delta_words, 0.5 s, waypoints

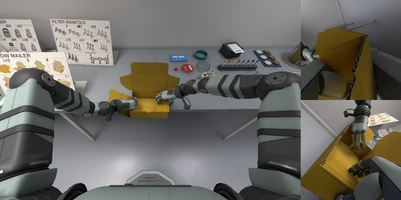R 81 616 401, -10 99 2, -97 -10 22, 55, tips 13 11 104, 17 76 106, 4 81 105, -10 86 102. L -106 626 425, 9 58 81, -99 -5 15, 0, tips 13 -35 104, 18 -44 105, 4 -43 105, -11 -41 102. Base. Head 0 55. Camera 1466, 0 82 57, 100 0 0

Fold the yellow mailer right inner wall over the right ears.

R right 5 down 13 near 1 ccw 4 tipright 3 close 22t500506500i501494500m500496500r500499500 L down 2 away 1 tipaway 0t500465478i497527483m500507497r502507497 B501500500 E501496
